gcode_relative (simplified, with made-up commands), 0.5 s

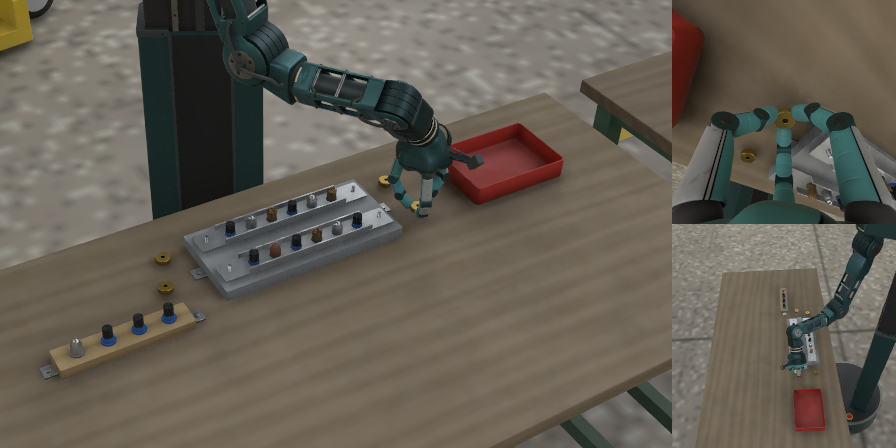R 247 378 29, -1 0 -100, 53 -85 0, 18, tips 0 -17 151, 16 9 153, -15 8 152. Base. Camera 1784 60 1229, -77 9 -63, 8 100 4

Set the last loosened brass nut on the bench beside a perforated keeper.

G91 G1 X-0.1 Y0.3 Z-9.3 A0.1 B0.1 C-0.6 S20.7
M100 (thumb) 0.0 -11.9 5.0
M100 (index) 18.2 13.1 10.1
M100 (middle) -15.1 8.1 7.1
